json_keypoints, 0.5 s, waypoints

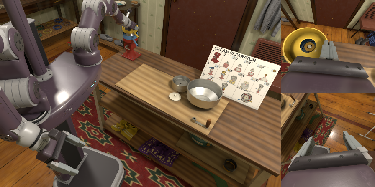R 267 -252 309, 64 24 -73, 35 -94 0, 94. L 29 865 270, 23 78 -58, 96 -29 -2, 4. Base. Camera 591 -501 933, -26 69 -68, 93 36 1
{"right": {"points": [190.1, -280.8, 397.1, 246.6, -198.5, 309.4, 286.9, -305.2, 309.5]}, "left": {"points": [2.1, 771.1, 340.1, 41.0, 861.0, 269.7, 17.6, 868.1, 270.1]}, "base": [0.0, 0.0, 0.000]}

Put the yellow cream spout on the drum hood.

{"right": {"points": [190.0, -281.0, 397.1, 246.5, -198.8, 309.3, 286.8, -305.4, 309.4]}, "left": {"points": [5.7, 770.2, 315.9, 41.3, 861.4, 245.8, 21.8, 867.1, 246.3]}, "base": [0.0, 0.1, 0.000]}
